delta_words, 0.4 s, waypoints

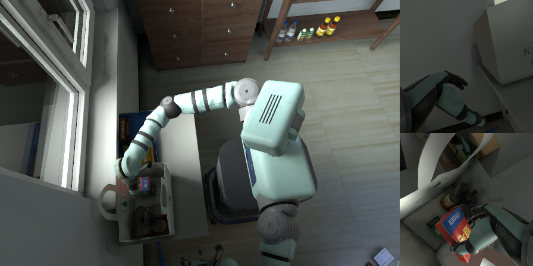R -271 1051 184, -15 93 35, 6 36 -93, 46, tips 13 7 104, 18 66 106, 3 66 106. L -41 1211 -105, -34 87 37, 91 21 35, 72, tips 13 3 105, 18 -82 106, 3 -81 105. Base. Camera 1277, 0 93 37, 100 0 0

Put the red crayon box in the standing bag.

R left 2 down 91 near 1 tipleft 1 close 15t500503500i500497500m500498499 L right 0 tipaway 0 open 1t500500500i500501500m500500500 B500501500
